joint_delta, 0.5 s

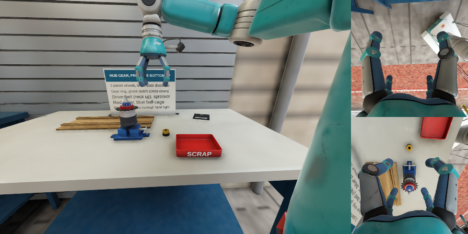R joints 82 68 -60 95 98 -101 -47, 483 -315 200, 0 0 -100, -5 100 0, 85, tips 0 -50 123, 50 0 123, 0 49 123, -49 0 123. L joints 64 51 -42 101 -99 110 -34, 471 249 131, 0 0 -100, 0 -100 0, 126, tips 0 73 123, 73 0 123, 0 -73 123, -73 0 123. Torso joints 428. Base. Head -46 18. Camera 142 -67 214, 66 -68 -32, -72 -70 0

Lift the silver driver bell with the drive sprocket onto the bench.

R545323468312442504487501t500500500i500500500m500500500r500500500 L501499500500500500501500 B500500500
